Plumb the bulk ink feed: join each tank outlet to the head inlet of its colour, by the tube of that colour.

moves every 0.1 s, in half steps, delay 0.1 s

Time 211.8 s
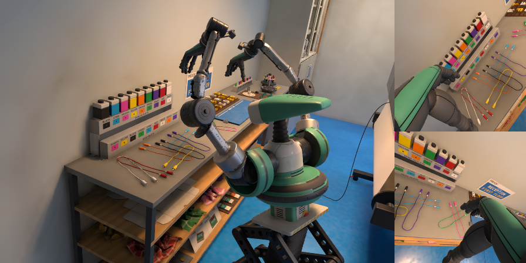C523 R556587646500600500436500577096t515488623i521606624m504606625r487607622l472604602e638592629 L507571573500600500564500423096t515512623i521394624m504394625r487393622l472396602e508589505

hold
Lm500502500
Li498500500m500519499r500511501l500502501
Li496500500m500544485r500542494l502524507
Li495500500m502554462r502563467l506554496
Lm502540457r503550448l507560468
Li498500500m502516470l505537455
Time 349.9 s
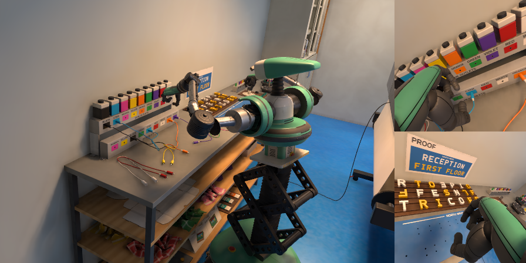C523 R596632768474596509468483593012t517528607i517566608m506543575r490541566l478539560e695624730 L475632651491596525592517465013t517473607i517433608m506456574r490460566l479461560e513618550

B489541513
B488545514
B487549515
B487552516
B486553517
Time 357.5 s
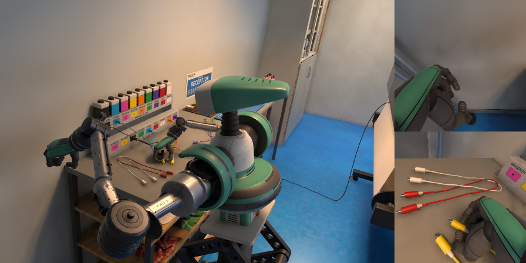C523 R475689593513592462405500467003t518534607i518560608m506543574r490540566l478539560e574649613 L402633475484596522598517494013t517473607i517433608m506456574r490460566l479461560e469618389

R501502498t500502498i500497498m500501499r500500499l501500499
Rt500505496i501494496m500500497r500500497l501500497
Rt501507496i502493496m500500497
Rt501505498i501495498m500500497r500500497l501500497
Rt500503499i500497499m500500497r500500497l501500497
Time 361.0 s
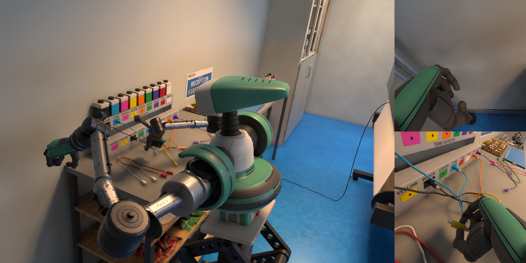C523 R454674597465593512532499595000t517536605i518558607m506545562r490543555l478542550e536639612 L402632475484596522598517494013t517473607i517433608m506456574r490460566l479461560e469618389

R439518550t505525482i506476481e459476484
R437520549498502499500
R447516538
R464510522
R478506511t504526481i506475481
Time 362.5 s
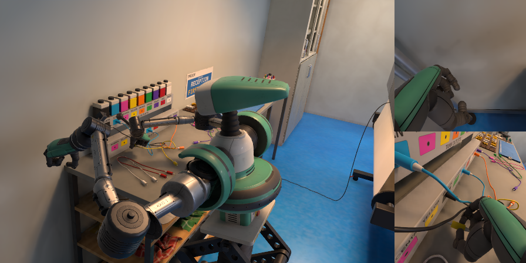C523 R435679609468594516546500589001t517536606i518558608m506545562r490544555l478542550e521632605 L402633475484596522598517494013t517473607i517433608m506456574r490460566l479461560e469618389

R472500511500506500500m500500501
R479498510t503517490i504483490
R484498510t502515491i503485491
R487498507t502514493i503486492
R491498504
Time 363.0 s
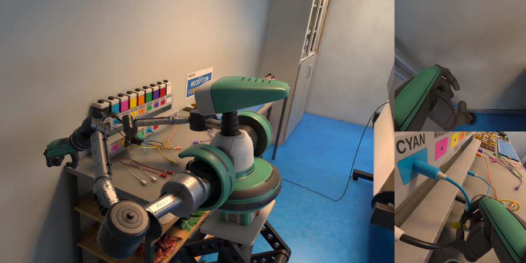C523 R429679612469594517549500587001t517536606i519558608m506545563r490544555l478542550e515632599 L402633475484596522598517494013t517473607i517433608m506456574r490460566l479461560e469618389

R494498504
R492498503
R490498502t503514492
R486500502502504501500t504517490i504483490
R483500503502506501500t505520488i504481487
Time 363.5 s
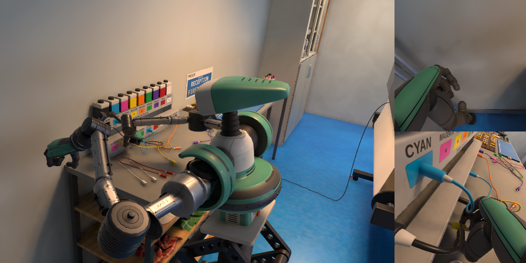C523 R428679613470594517549500587000t515536606i518558608m506545563r490544555l478542550e513631598 L402632475484596522598517494013t517473607i517433608m506456574r490460566l479461560e469618389

Rt506522486i505478485
Rt506524483i506476482
Rt506526481i506474480
Rt507527481
R488500501500500500500
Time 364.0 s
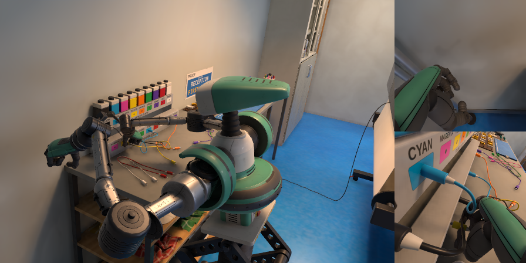C523 R427679613470593519552499586000t515537605i518559608m506545563r490544555l478542550e511632596 L403632475484596522598517494013t517473607i517433608m506456574r490460566l479461560e469618389

R483500503500504500500
R477498506500508500500
R472498506500508500500
R474500507500506500500
R479498505
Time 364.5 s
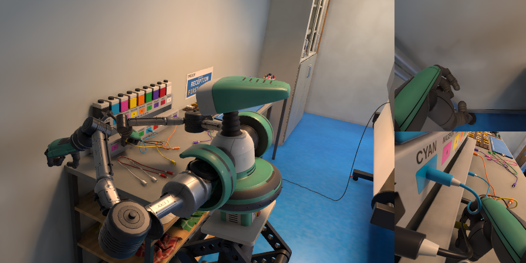C523 R425679613471594520557500582000t513539605i518561608m506545563r490544555l478542550e508631593 L403632475484596522598518494013t517473607i517433608m506456574r490460566l479461560e469618389

hold
hold
R489498503500494500500e503490504
R499498502500488500500e515490519
R504500500500486500500t509524481i507471478
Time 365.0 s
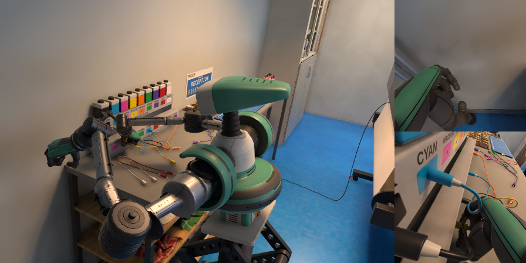C523 R425679613471593520556500583000t513539605i518560608m506545563r490544555l478542550e508631593 L403632475484596522598518494013t517473607i517433608m506456574r490460566l479461560e469618389

R510500498498486499500
hold
Rt506524482i506473481
Rt506521484i506475483
Rt506522484
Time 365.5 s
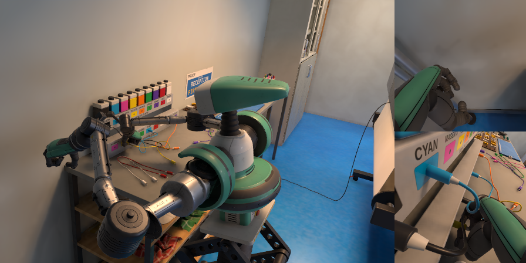C523 R426679613469594517549500587000t515539606i518560608m506545563r490544555l478542550e512631597 L402633475484596522598517494013t517473607i517433608m506456574r490460566l479461560e469618389

Rt506523483i506474482
Rt504517489i504481487m500499502r500498502l500499501
R503498499t502503498i501495496m500498507r500496504l501499503
Rt501491501i499506499m500499507r500499506l501498506
R500498500t502489502i499508500m500500506r500499508
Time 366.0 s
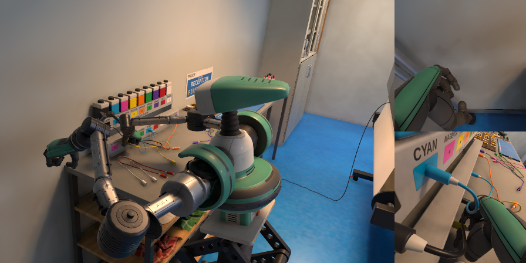C523 R426679613469594517549500587000t516536606i518560608m506543567r490541558l478541552e512630597 L402633475484596522598517494013t517473607i517433608m506456574r490460566l479461560e469618389

Rt501489502i499508500m500500506l500499503
Rt500496500i499506500r500499503l500500502
Rr500500502l500500502
hold
Rt500501499i500499500l500500502
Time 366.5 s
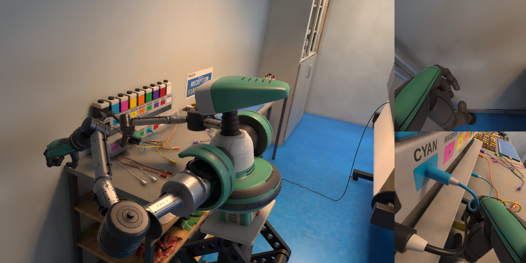C523 R426679613469594517549500587015t517527607i517570607m506543574r490540566l478540558e512630597 L402633475484596522598517494013t517473607i517433608m506456574r490460566l479461560e469618389

R505498498
R515496492
R531490482i500498500
R552478473
R561460468501494498500
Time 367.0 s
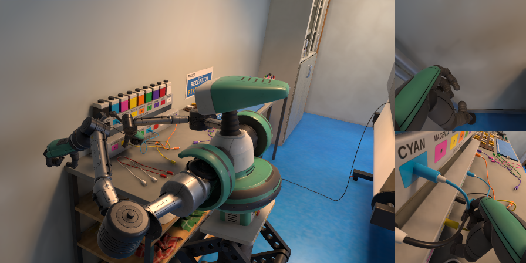C523 R430678611469594517549500587013t517527606i517568607m506543574r490540566l478540560e514631599 L402633475484596522598517494013t517473607i517433608m506456574r490460566l479461560e469618389

R556440470505484496500e540474536
R545426474505476494500e536462532
R536420478506470492500e536450527
R531418482509468491500e536434523
R534418481508468493500e541424521
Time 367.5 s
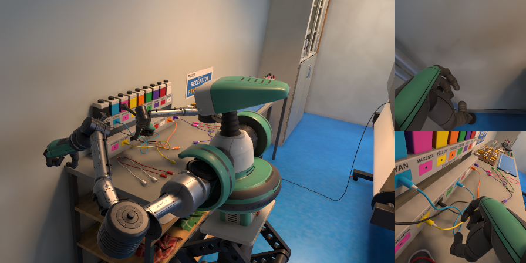C523 R443660604470594516532494595013t517527606i517567607m506543574r490540566l478540560e525624608 L402632475484596522598517494013t517473607i517433608m506456574r490460566l479461560e469618389

R534428481508472493500e541432516
R528440485507476495500e534442508
R520456488505482496500e529454506
R513472493504488497500e520464501
R508486497501494498500
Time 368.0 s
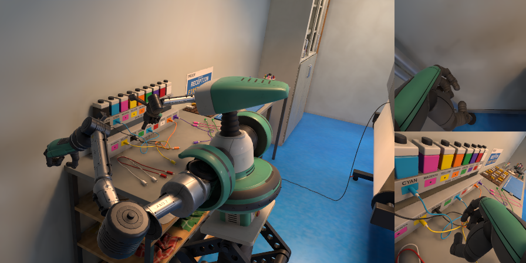C523 R450645600470594516510486599013t517527606i517567607m506543574r490540566l478540560e534607612 L402633475484596522598517494013t517473607i517433608m506456574r490460566l479461560e469618389

R503488499
hold
hold
hold
hold
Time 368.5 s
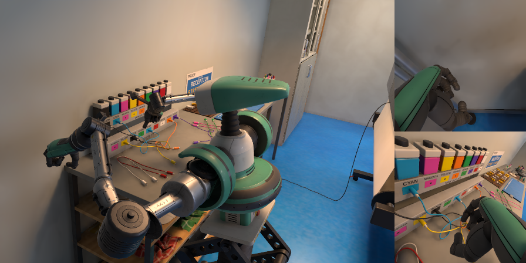C523 R451643600470594516508486599013t517527606i517567607m506543574r490540566l478540560e536605612 L402633475484596522598517494013t517473607i517433608m506456574r490460566l479461560e469618389

hold
B500495500
B500485500
B500473500
B500462500
B500452500
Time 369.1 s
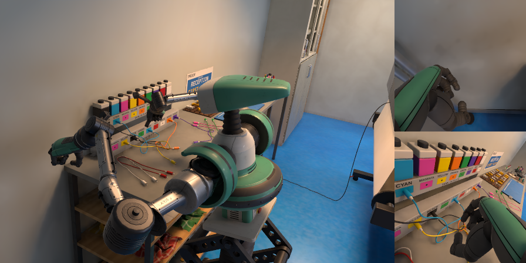C523 R454643606471594516508485599013t517527606i517567607m506543574r490540566l478540560e538605617 L405633480485596522598517494013t517473607i517433608m506456574r490460566l479461560e472618394

B499445500
R502500501500498500500 B499441500
R503500499 B499440500
B500440499
B500442499
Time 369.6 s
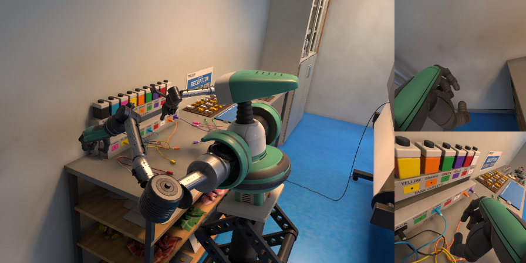C523 R469643632470594516508486599013t517527606i517567607m506543574r490540566l478540560e553605642 L421632508484596522598517494013t517473607i517433608m506456574r490460566l479461560e486618419

B500446500
B500453500
B500463500
B499474500
B499485500
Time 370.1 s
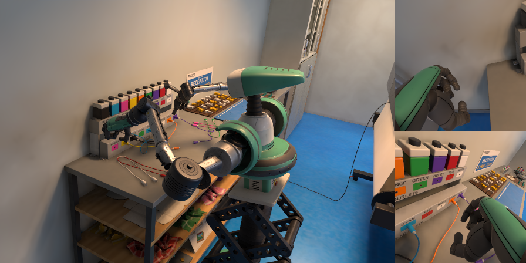C523 R482644655470594516508486599013t517527606i517567607m506543574r490540566l478540560e566605665 L433632530484596521598518494013t517473607i517433608m506456574r490460566l479461560e498618442

hold
hold
hold
hold
hold
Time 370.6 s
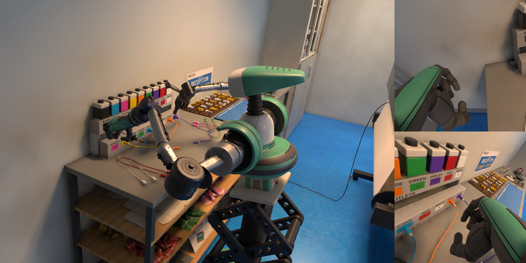C523 R482644656471594516508486599013t517527606i517567607m506543574r490540566l478540560e568605668 L433633531484596522598517494013t517473607i517433608m506456574r490460566l479461560e500618445

R504502488500494500500
R503504468497486501500
R505506437497474501500
R506510413496464500500
R508514401496458500500e496498498
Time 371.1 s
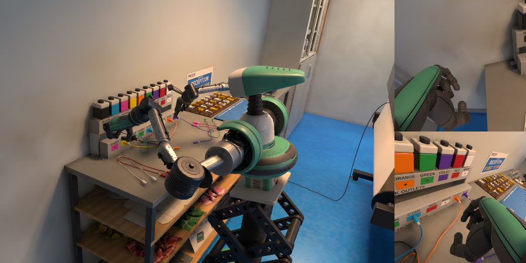C523 R483645647468594511494487599013t517527606i517567607m506543574r490540566l478540560e568605669 L434633532484596522598517494013t517473607i517433608m506456574r490460566l479461560e501618445

R508518396493454501500e495502497
R507518394493454501500e492502498
R506520395494454499500e485504495
R506524395494454499500e481504493
R506526395494454499500
